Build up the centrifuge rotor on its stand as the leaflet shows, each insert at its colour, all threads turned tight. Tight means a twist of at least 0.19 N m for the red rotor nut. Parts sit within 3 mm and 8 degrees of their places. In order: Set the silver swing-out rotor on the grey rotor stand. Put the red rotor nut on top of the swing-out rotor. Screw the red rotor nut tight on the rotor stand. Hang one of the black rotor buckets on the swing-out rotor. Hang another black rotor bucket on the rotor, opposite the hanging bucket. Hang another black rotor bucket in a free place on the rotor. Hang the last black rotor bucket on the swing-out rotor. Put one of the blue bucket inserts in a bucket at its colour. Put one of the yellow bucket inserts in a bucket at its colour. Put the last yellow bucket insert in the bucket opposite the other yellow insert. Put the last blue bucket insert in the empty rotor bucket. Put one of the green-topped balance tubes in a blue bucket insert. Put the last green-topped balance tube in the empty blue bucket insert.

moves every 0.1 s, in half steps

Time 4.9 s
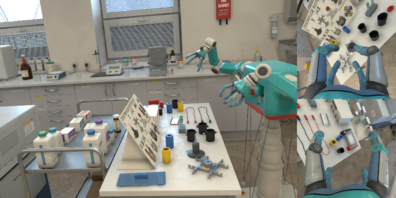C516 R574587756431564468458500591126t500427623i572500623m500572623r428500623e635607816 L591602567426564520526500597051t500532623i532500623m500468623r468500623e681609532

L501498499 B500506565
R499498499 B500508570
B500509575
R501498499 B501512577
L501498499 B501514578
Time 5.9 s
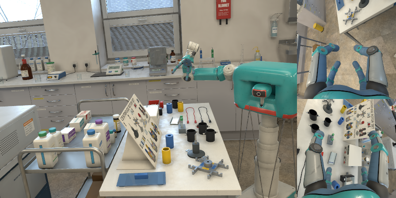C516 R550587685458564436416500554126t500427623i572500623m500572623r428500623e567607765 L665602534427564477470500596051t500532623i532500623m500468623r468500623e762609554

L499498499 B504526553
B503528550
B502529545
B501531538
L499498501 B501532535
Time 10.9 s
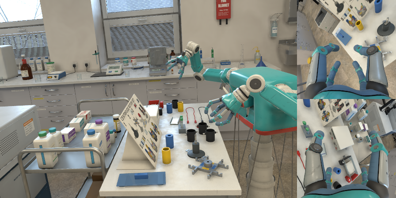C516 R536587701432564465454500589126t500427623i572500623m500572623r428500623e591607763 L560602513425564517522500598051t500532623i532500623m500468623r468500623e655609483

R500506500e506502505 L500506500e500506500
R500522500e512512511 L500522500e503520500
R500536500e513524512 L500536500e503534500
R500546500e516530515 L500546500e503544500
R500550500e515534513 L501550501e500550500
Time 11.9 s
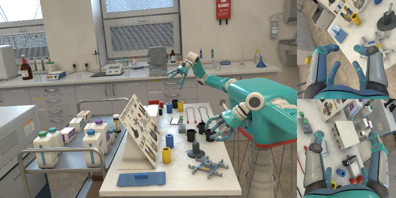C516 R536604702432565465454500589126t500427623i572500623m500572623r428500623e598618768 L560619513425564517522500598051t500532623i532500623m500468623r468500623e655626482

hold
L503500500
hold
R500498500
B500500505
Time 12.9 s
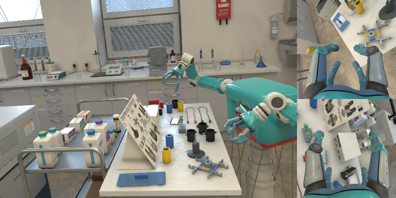C516 R526604683438565455441500581126t500427623i572500623m500572623r428500623e581617760 L580619501424564505506500600051t500532623i532500623m500468623r468500623e674627484

L503498500 B501505570
B501507568
B501508563
B500510556
B500512542
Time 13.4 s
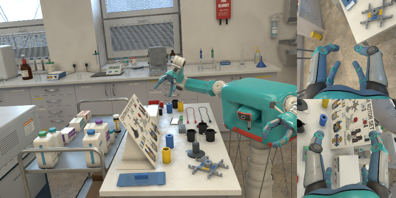C516 R517604653450565442424500565126t500427623i572500623m500572623r428500623e551617740 L611619488424564487483500599051t500532623i532500623m500468623r468500623e708627494

R501498501 B501513530
L497498500 B501514516
R500500503 L494498500
hold
hold
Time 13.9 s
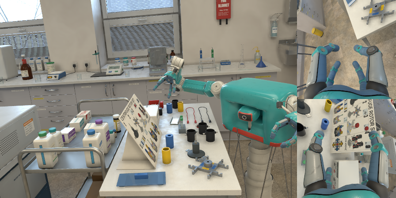C516 R516604648453565440421500562126t500427623i572500623m500572623r428500623e545617735 L616619487425564484479500598051t500532623i532500623m500468623r468500623e715626498

hold
hold
hold
B500500500
R501492501 L501494501
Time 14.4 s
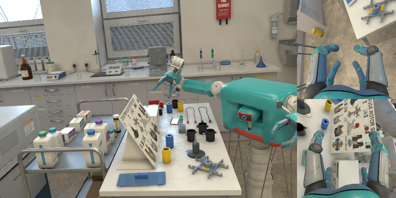C516 R516604648453565440421500562126t500427623i572500623m500572623r428500623e545617735 L616619487425564484479500598051t500532623i532500623m500468623r468500623e715626498

R503484503e504484504 L501484501e500488500
R501474501e507470507 L501474501e501476501
R501466501e506462505 L501464501e503466503
R503456500e506456505 L501458501e503458503
R501450501e506450502 L501450501e503452503
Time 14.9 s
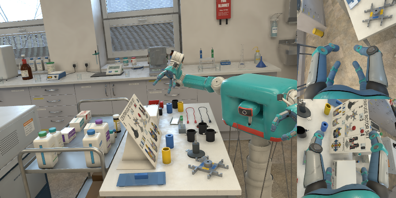C516 R517595648453564440421500562126t500427623i572500623m500572623r428500623e547608736 L616610487425564484479500598051t500532623i532500623m500468623r468500623e716619498

R500444500e504448501 L501444499e503446503
R500446500e503450500 L501446499e503446503
R501450501e504452501 L501450501e503452503
R501462501e503462503 L500460503e503462503
R500458500e503460503 L501458501e501460501
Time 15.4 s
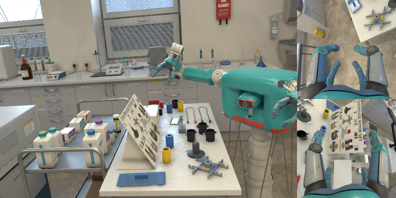C516 R516582648453565440421500562126t500427623i572500623m500572623r428500623e547595736 L616597487425564484479500598051t500532623i532500623m500468623r468500623e716605498

R501458499e503460503 L500458500e503458503
R503458500e501460501 L500458500e503458503
R501456501e501458501 L501456501e503456503
R500454500e503456503 L501454501e503456503
R500458500e503460503 L501458501e501460501
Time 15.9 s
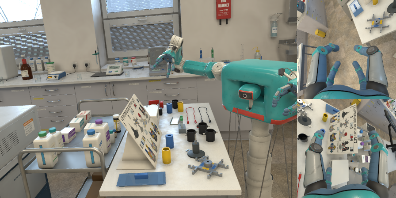C516 R516571648453565440421500562126t500427623i572500623m500572623r428500623e548583736 L616586487425564484479500598051t500532623i532500623m500468623r468500623e717592499

R501464501e501468501 L500464500e501466501
R501466501e501468501 L500466500e501466501
R501462501e501464501 L500462500e501464501
R501458501e501460501 L501460501e501460501
R500456500e501458501 L503456500e503458503
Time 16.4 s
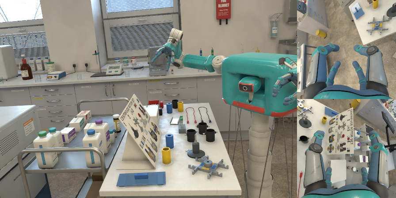C516 R516560648453565440421500562126t500427623i572500623m500572623r428500623e548572736 L616576487425564484479500598051t500532623i532500623m500468623r468500623e717581499

R500458500e501458501 L501456501e501458501
R501456501e503456503 L500456500e501456501
R501458501e503458503 L500458500e501458501
R501460501e501462501 L501460501e501462501
R501464499e501464501 L501464501e503462500
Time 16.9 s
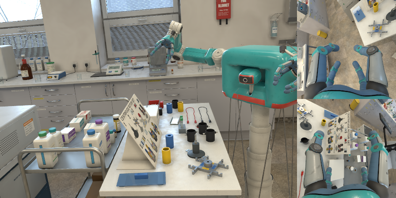C516 R516550648453565440421500562126t500427623i572500623m500572623r428500623e549561736 L616564487425564484479500598051t500532623i532500623m500468623r468500623e717570499

R501470499e503468505 L500472500e503468500
R501478501e503474505 L501480501e503478500
Re503488505 L501488501e501488499
hold
hold
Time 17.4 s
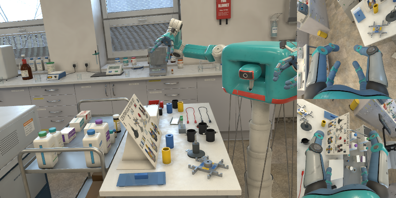C516 R516547648453565440421500562126t500427623i572500623m500572623r428500623e549555737 L616561487425564484479500598051t500532623i532500623m500468623r468500623e718564500

R500494500
hold
Rt500502500i498500500m500498500r502500500
R504504496501498501500t500511500i489500500m500489500r511500500 L496504504501500499500
R509512490504494501500t500512500i488500500m500488500r512500500 L489514509501500496500
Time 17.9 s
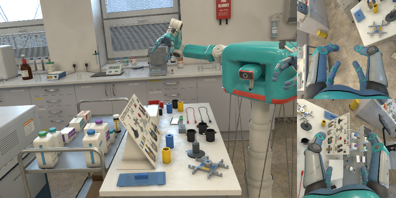C516 R517548647453565440421499561117t500434624i565500624m500565624r435500624e549555737 L615563488426565484479500598051t500532623i532500623m500468623r468500623e718564499

R517528478507486501500t500510499i490500499m500489499r511500499 L480530517501500490500
R525546466511480502500t500507499i490500499m500490499r510500499 L467546525502500486500
R531560456517476502500t500506500i489500500m500489500r511500500 L455560532503500481500
R537568447519470503500t500505500i488500500m500488500r512500500 L448570537505502480500
R539572441519468503500t500506500i488500500m500488500r512500500 L444576541506502478500
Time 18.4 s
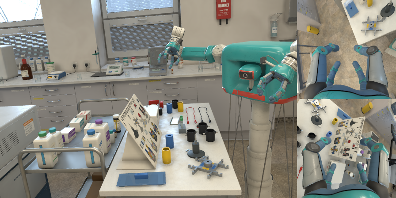C516 R525564636465572440409490541089t500446623i549500623m500548623r452500623e544561731 L604579496437577487480500598051t500532623i532500623m500468623r468500623e707562496

R541574442520468502500t500507500i488500500m500488500r512500500 L446576543504502477500
R541574445521468503500t500508500i488500500m500488500r512500500 L446576543504502477500
R542570447519470503500t500509500i488500500m500488500r512500500 L446576543504502477500
R547564453519470503500t500509500i493500500m500495500r505500500 L446576543504500477500
R555554463519470503500t500512500i495500500m500495500r505500500 L446574543504500477500
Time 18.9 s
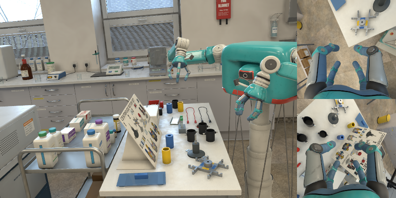C516 R537584621480583447402483510062t500459623i534500623m500534623r466500623e537569715 L589601508456589491481501598051t500532623i532500623m500468623r468500623e682574494

R564540479519470503500t500512500i496500500m500496500r504500500 L447574541504502477500
R572530494519470503500t500504499i491500498m500491498r509500498 L447576541504502477500
R567532512519470503500t500501500i498500500m500498500r502500500 L446574540503500479500
R557542526520470502500t500505499i494500498m500494498r506500498 L446574540503500479500
R542560540520468502500t500514496i484500494m500484494r516500494 L444574541504502477500
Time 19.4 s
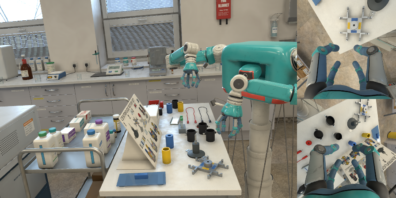C516 R554596623491591460404481477044t500469622i526500622m500527622r473500622e536572708 L574623519477597495482501598051t500532623i532500623m500468623r468500623e657583501

R530574545519468503500t500502501i502500501m500502501r498500501 L447574541506502478500
R524582548520470502500 L447574541505500480500
R521586548520470502500t500495502i510500503 L447574538503500479500
R520586547519470503500 L455568532502502483500
R521584548520470505500 L465560528503502487500
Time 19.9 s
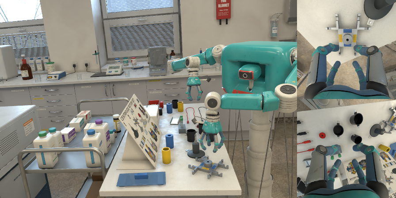C516 R560620637499597476416486447046t500470623i529500623m500529623r471500623e540580717 L560644529497600499484500599051t500532623i532500623m500468623r468500623e635589517

R523584547521470503500 L477548517502500491500
R523584547520470502500 L489534506
R521584548519470503500 L497522503499500499500
R521584546519470503500 L501512501
R519576539516474503500 L501502501
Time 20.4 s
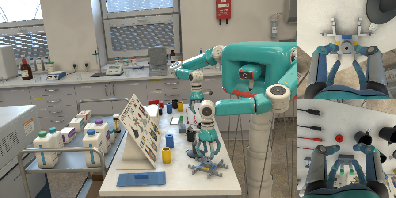C516 R565642648501600492433495426046t500470623i530500623m500530623r470500623e545589722 L558652531500600500484500599051t500532623i532500623m500468623r468500623e629591524

R515568532513480503500
R510552522509486502500
R506538511504492501500
R503522505
R501512501
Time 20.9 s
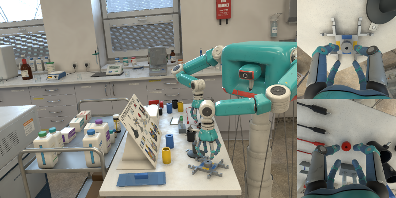C516 R568656654500600500443499418046t500470623i530500623m500530623r470500623e548594723 L558652531500600500484500599051t500532623i532500623m500468623r468500623e629591524

R500504500
hold
hold
hold
hold
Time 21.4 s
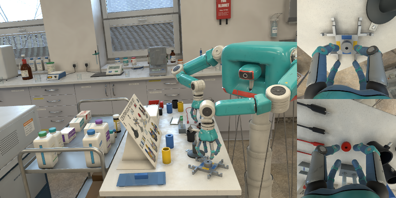C516 R568656654500600499443499418046t500470623i530500623m500530623r470500623e548595723 L558652531500600500484500599051t500532623i532500623m500468623r468500623e630591524

L500510500
L499524501
L499538504501500501500
L500546503t500495500i496500500m500504500r504500500
L501538501i495500500m500505500r505500500
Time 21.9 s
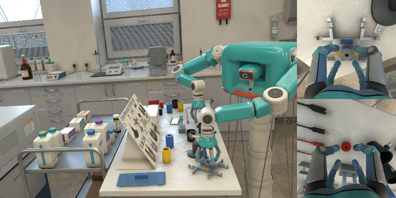C516 R568656654500600499442499418046t500470623i530500623m500530623r470500623e548595723 L557662532500600501483499599047t500530623i531500623m500469623r469500623e629594527

L501524501t500495500i495500500m500505500r505500500
L501510501t500495500i495500500m500505500r505500500
Lt500495500i495500500m500505500r505500500
Lt500495500i495500500m500505500r505500500
Lt500500499i495500500m500505500r505500500
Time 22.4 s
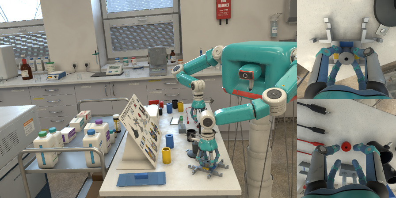C516 R568656654500600499442499418046t500470623i530500623m500530623r470500623e548595723 L557664532500600501484499599034t500524624i525500624m500476623r476500623e628595528

Li500500499m500505500r505500500
Lt500493498i492500497m500508497r507500497
Lt500482493i478500489m500520489r521500489
L501494501t500479490i472500485m500525485r526500485
L501490501i474500486m500525486r525500486
